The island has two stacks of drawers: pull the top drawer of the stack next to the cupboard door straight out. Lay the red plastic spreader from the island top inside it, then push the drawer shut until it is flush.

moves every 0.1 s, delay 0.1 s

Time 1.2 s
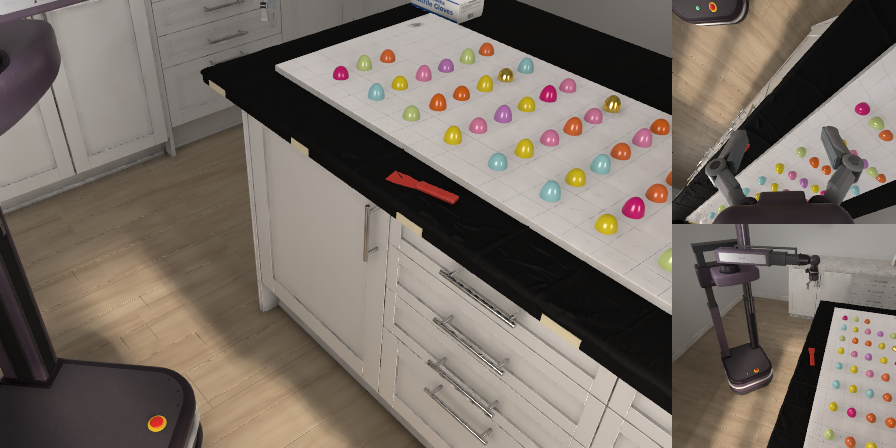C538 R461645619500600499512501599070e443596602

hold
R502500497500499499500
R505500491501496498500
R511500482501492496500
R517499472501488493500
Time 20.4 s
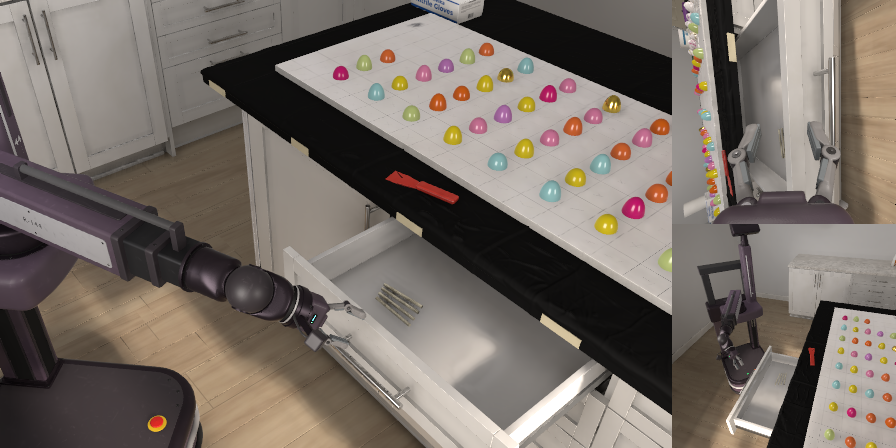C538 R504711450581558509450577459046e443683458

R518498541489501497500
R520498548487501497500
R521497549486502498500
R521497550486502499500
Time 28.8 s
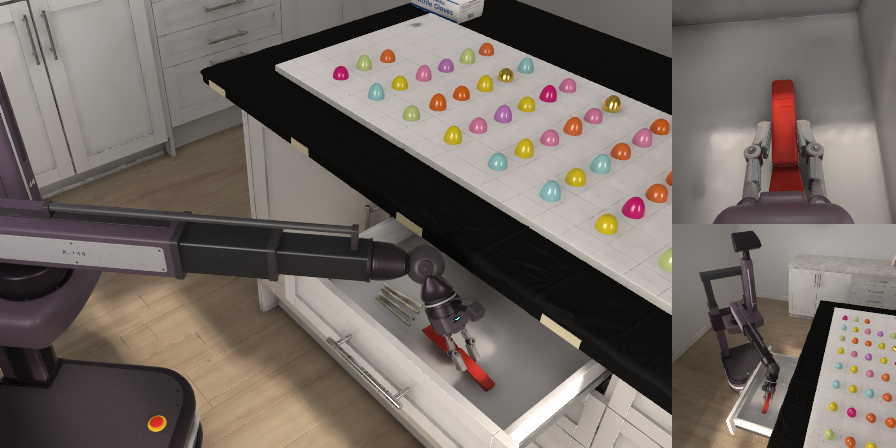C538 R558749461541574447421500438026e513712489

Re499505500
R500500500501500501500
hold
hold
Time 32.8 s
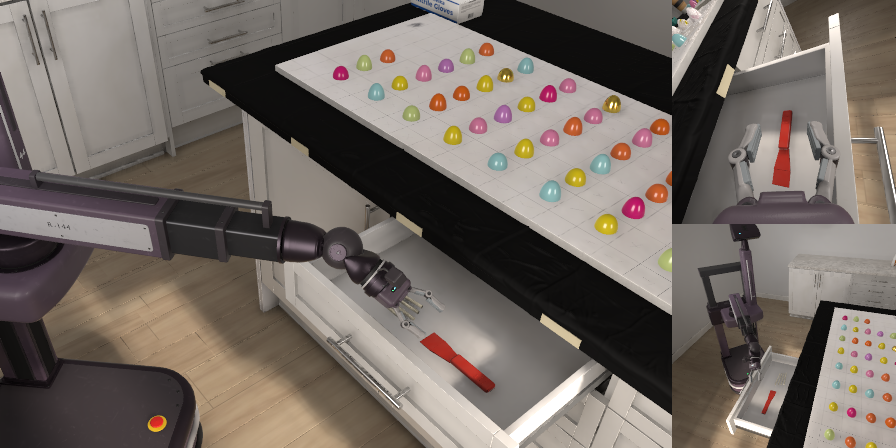C538 R534714455580547462441546434046e471691479

R472499493514493494500
R473500493515493495500
R473500493516494497500
R472501494516493497500
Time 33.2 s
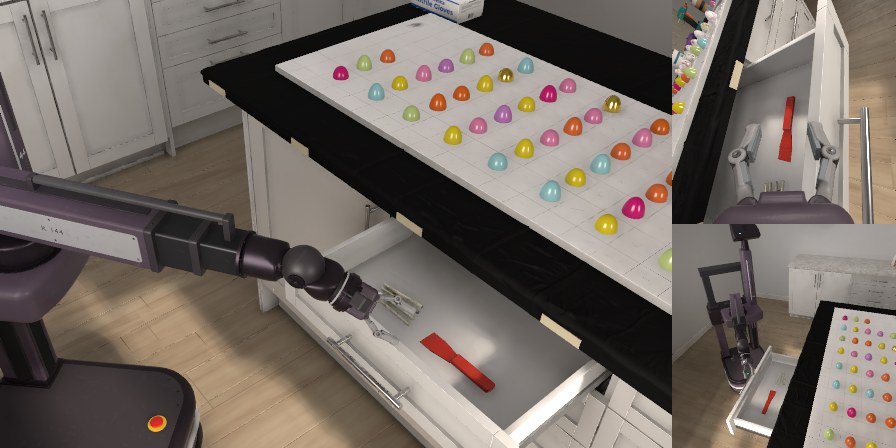C538 R522714452586547480451564441046e457691470

R472503494516493499500
R472506494516494502500
R474508494515494506500
R476510495514495508500
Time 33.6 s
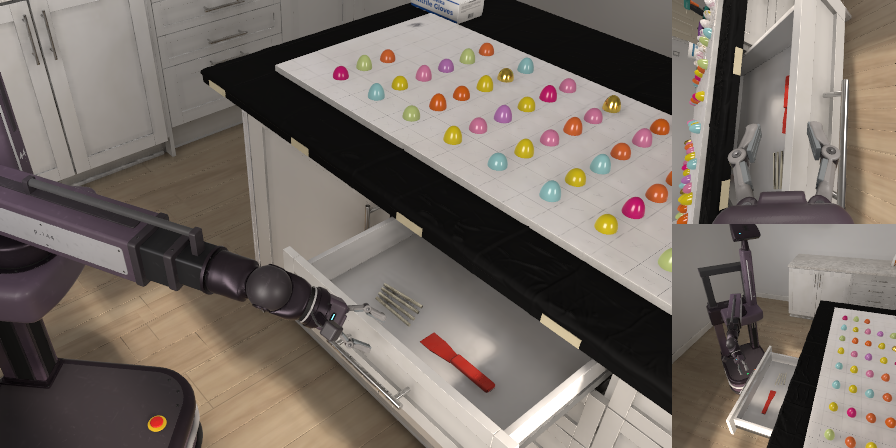C538 R510717449586552500455576453046e446691460

R481510496510496508500
R487508497506497506500
R494504498503499503500
hold
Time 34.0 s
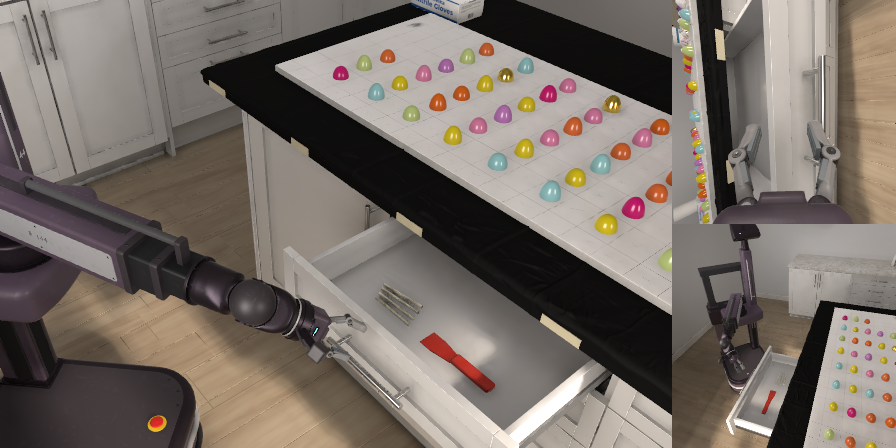C538 R504720448581558510450577460046e443691455

R500501500
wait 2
R500503500
R500509500e500509499
R500516500e500516499
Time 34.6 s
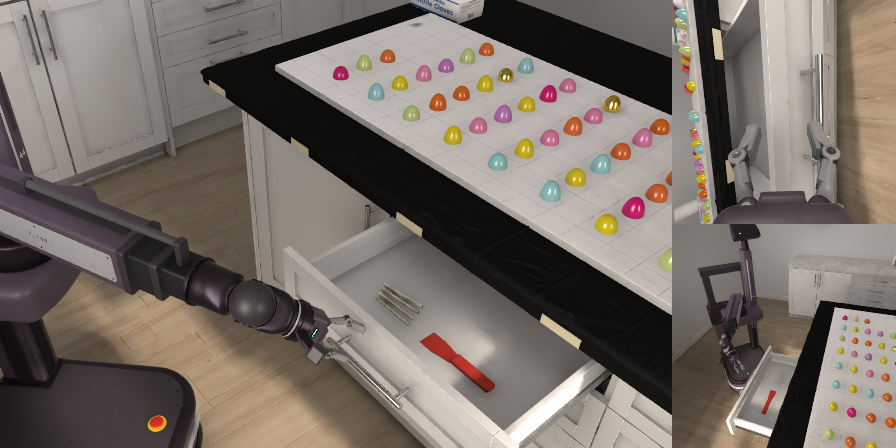C538 R503721448581558510450576460046e442693455

R500523500e501520499
R500528500e502522499
R500529500e503522499
R500527500e501522499
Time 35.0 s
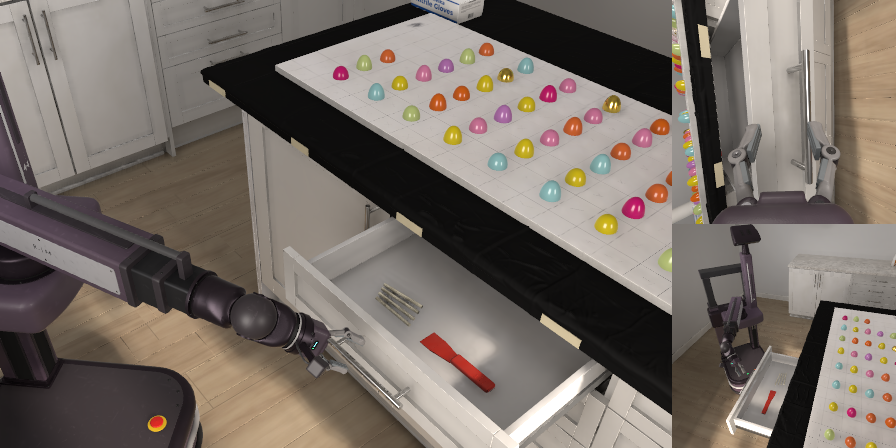C538 R503730448580559509449576460046e443703455

R500526500501500498500e501522499
R500525500e501522499
R500525500e500522499
R500521500e499522500
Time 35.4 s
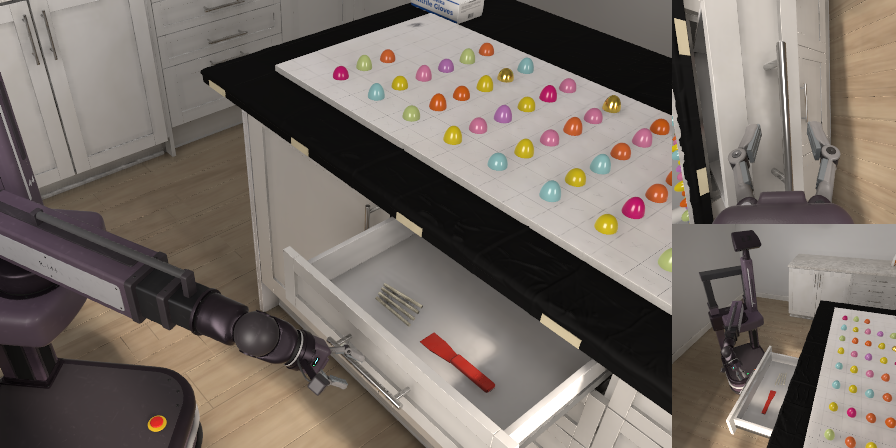C538 R503740448580560510448576460046e443713455

R500514500e498517500
R500506500
hold
hold
